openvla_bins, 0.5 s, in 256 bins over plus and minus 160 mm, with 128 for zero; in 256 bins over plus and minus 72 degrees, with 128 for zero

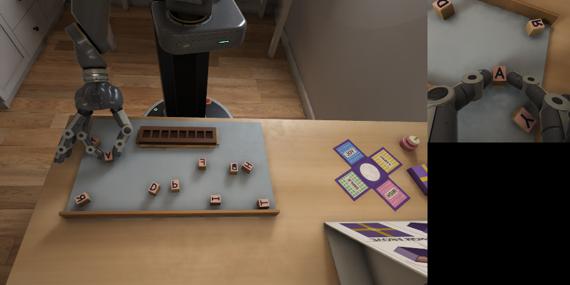R -283 18 639, 7 98 20, -95 13 -30, 19, tips 0 -21 177, 30 106 171, 0 21 179, -30 106 171. Camera 1406, 7 -55 -84

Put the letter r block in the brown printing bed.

128 128 128 128 128 128 59 128 122 127 128 140 120 128 133 128 128 141 119
